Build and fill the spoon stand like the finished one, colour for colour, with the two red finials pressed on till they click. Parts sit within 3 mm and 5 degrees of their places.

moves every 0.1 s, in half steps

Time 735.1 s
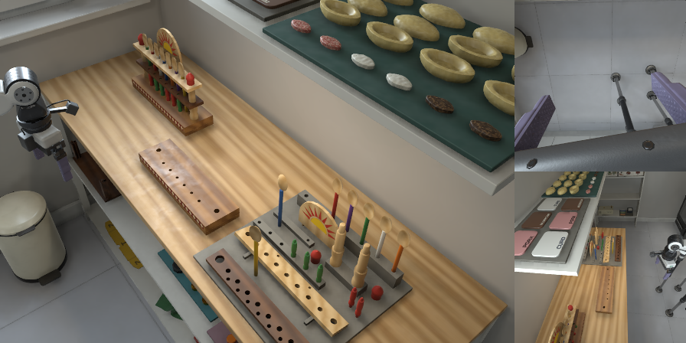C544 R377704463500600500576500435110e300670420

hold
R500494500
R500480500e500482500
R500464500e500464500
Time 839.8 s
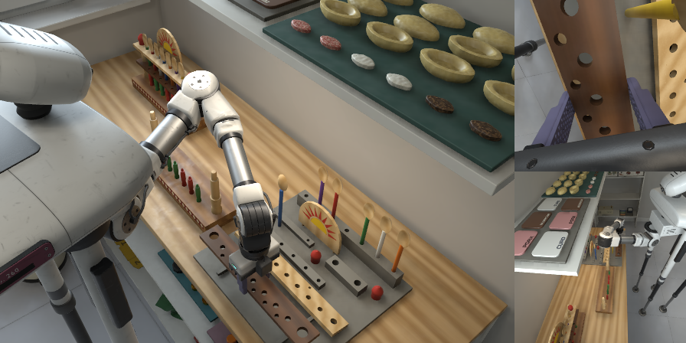C544 R498747412500600499579500561058e464669495

R468382532e421456524
R464384541e412470526
R461392553
R460418579
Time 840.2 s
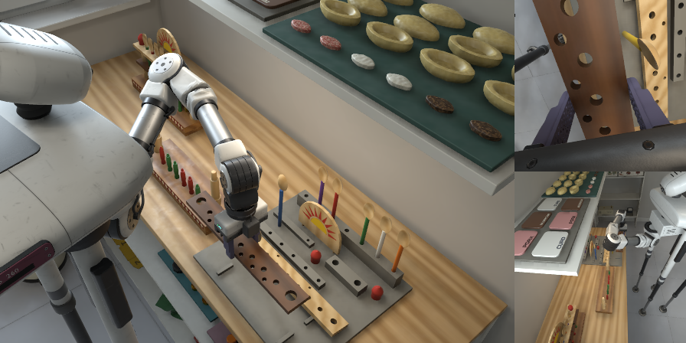C544 R490723420500600500579500561058e446662500

R462448604
R460474618
R457492621502500501500
R453502619e355552505
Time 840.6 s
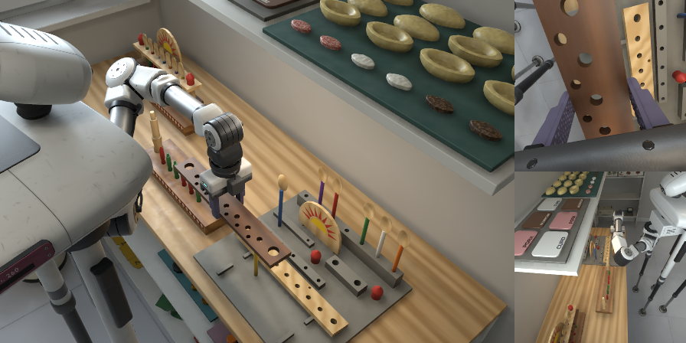C544 R482716443500600499579500561058e417670505

R449506620e352530484
R445508618e350504464
R446510616e368506456
R446512616e382500450
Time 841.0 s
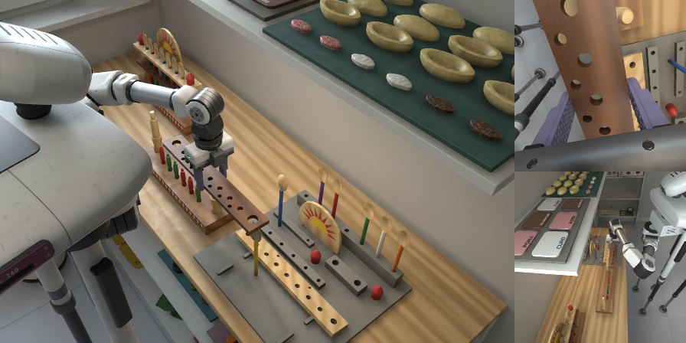C544 R470718467500600500579500561058e387674499

R445512618e400502449
R443510617e417514454
R443512617e433500455
R446514616e445496460
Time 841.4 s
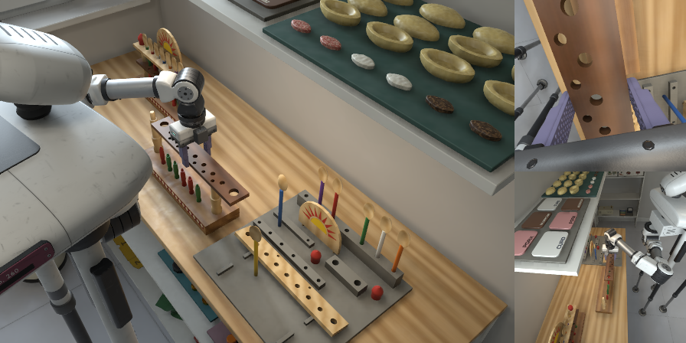C544 R459720491500600500579500561058e369676489

R447514614e460506471
R450518602
R456520588
R468520567
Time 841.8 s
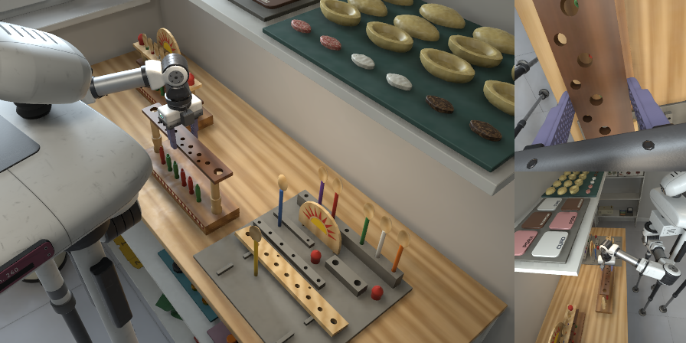C544 R448723511500600500579500561058e363678484

R480518546
R489512524
R496504509
hold
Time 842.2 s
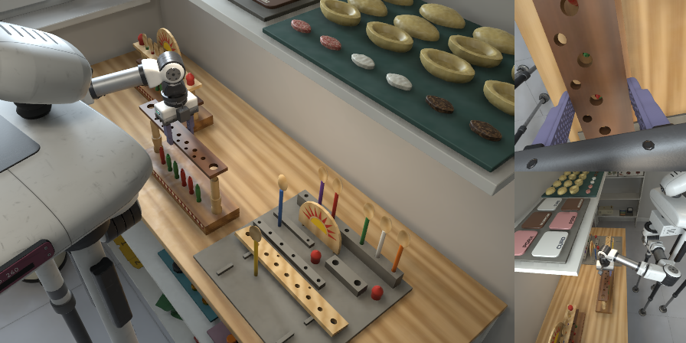C544 R445725517500600500579500561058e362680484

hold
R500508500
R500516500
R500522500
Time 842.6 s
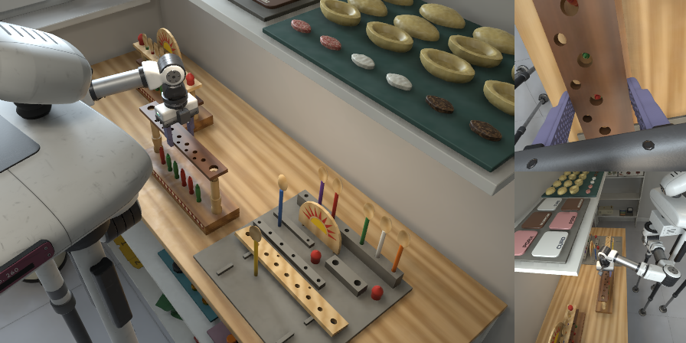C544 R445728517500600500579500561058e362681484

R500526500
R500528500
R501528498
R500520500
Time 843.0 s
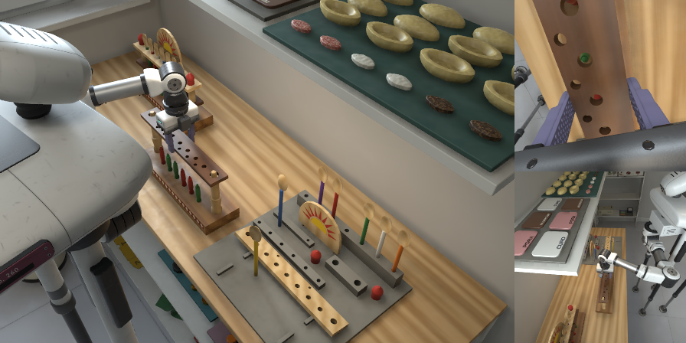C544 R445734517500600500579500561058e361684484

R500514500
R500514500
R500520500
R500528500
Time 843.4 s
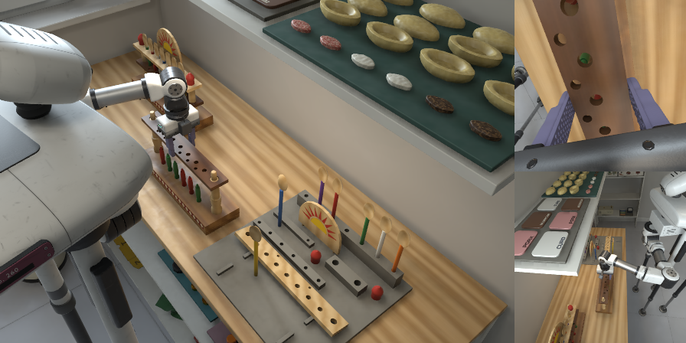C544 R445737517500600500579500561058e361686484

R500538500
R500542500
R500542500
R500534500
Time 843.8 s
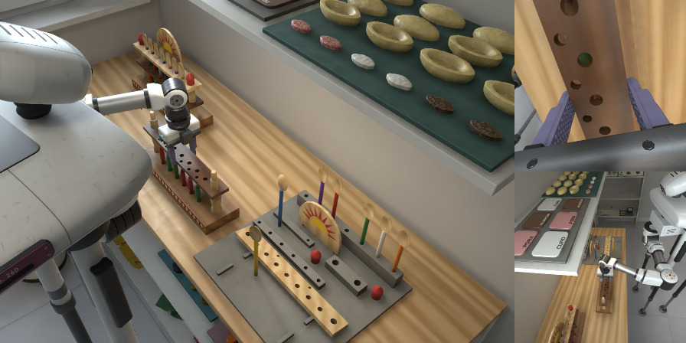C544 R445746517500600500579500561058e361690484

R500526500
R500518500
R500516500
R500514500
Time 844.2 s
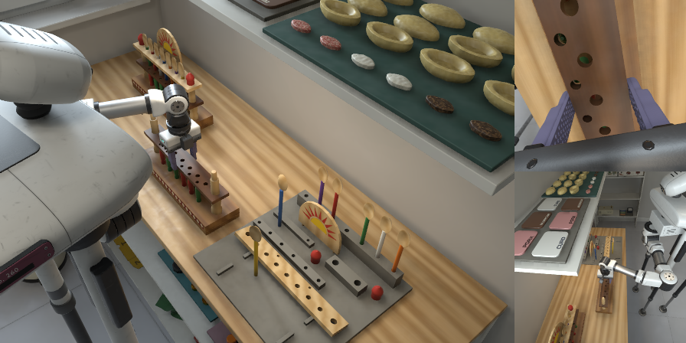C544 R445751517500600500579500561058e361692484

R500512500
hold
R500502500
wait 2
R500502500499500502511
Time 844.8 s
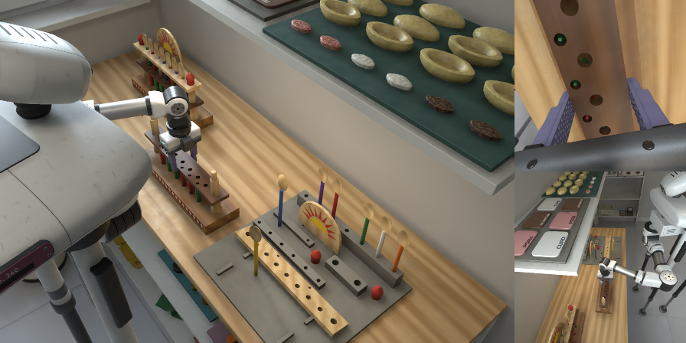C544 R445752518500600500579500561058e361693484

hold
hold
hold
hold
hold
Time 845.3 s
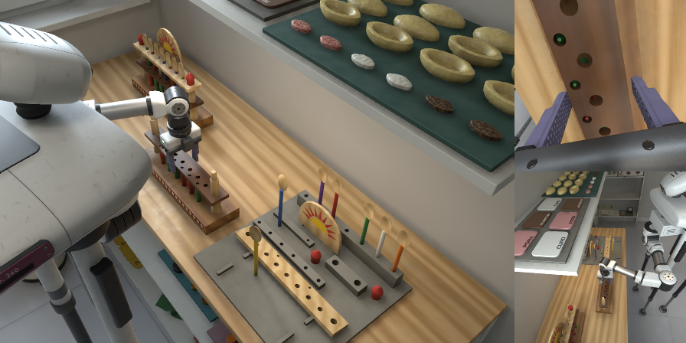C544 R445752518499600500579501561069e361693485

R500488500
R500468500
R509452495500500500460
R525442489500500500460
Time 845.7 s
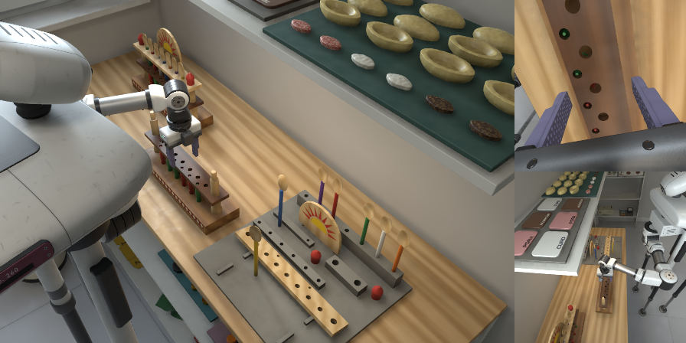C544 R447745517499600500579501561069e362690485

R552448477500500500460
R582466464
R602482453500500500460
R610492450500500500460
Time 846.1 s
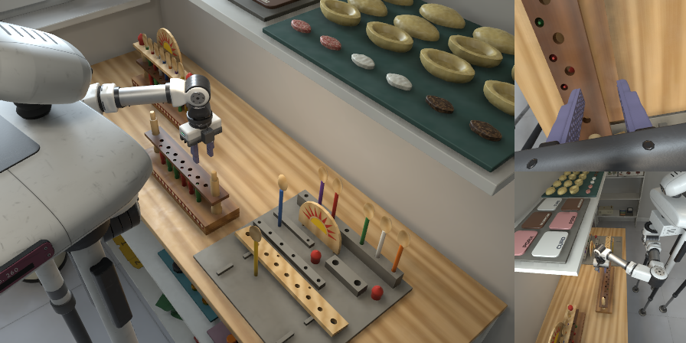C544 R464738509499600500579501561031e373684493

R611496447501500498462e595500551
R609500442e602500546
R600502429
R583504412
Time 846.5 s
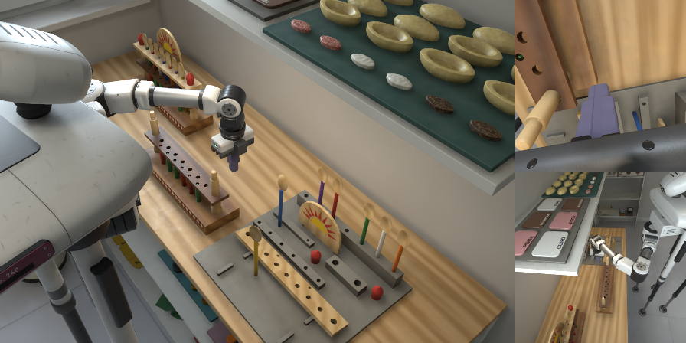C544 R486738496500600500579500561000e394683503

R566506396
R553508390
R546512387
R546516387
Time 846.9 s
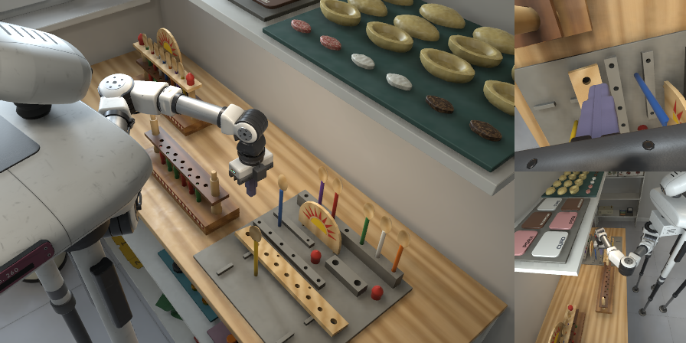C544 R498740473500600500579500561000e412681507

R553520392
R565526400
R574532408e626516488
R584536415e627524480
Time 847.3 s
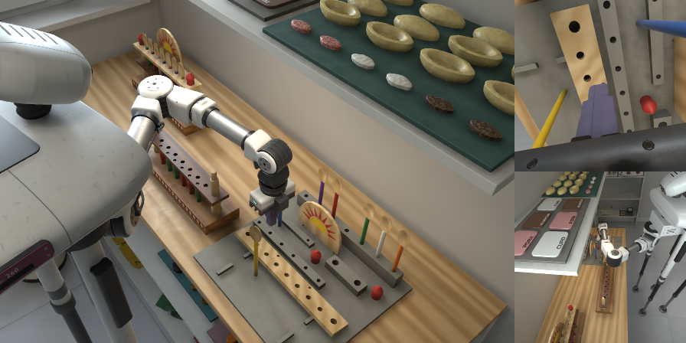C544 R512746452499600500579500561000e436682507

R581540418
R570544413
R541546413
R504544418
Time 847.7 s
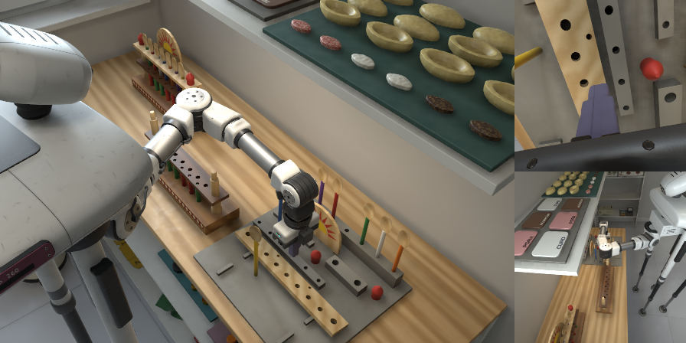C544 R524755435499600500579500561000e460687500

R481536435
R477528453
R485520474
R494510489
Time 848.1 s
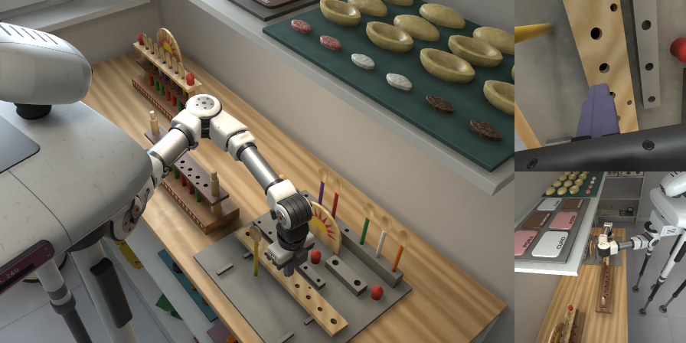C544 R520761426500600500579500561000e466690497

hold
hold
hold
R499510502
R499522502
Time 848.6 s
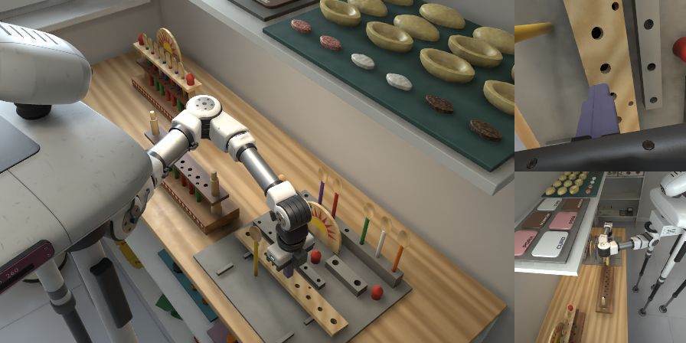C544 R520762426500600500579500561000e466691497

R500530500
R500528500
R500520500
R500512500
